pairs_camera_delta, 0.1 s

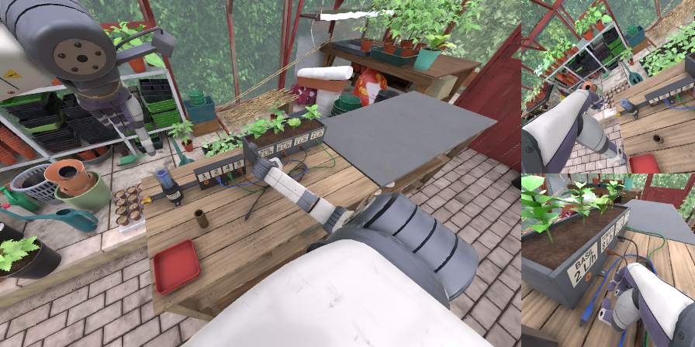R 32 -25 858, -29 25 92, 83 -41 37, 6, tips 18 32 106, 18 62 108, 6 43 74, -10 40 66, -22 39 59. L -257 -80 378, 0 68 74, 63 57 -52, 96, tips 15 12 123, 21 -106 124, 4 -106 125, -13 -107 122, -28 -104 102. Base. Camera 1452, 0 -68 -74

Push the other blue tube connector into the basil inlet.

R: position x=-3 y=-2 z=+5 rotation rx=+0.0 ry=-0.1 rz=-0.2 grip=-1 thumb thumb_x=-1 thumb_y=+0 thumb_z=+1 index index_x=+0 index_y=+0 index_z=+0 middle middle_x=+0 middle_y=+0 middle_z=+0 ring ring_x=+0 ring_y=+0 ring_z=+0 little little_x=+0 little_y=+0 little_z=+0 | L: position x=+0 y=+0 z=+0 | base forward=+0 left=+0 turn_left=+0.0
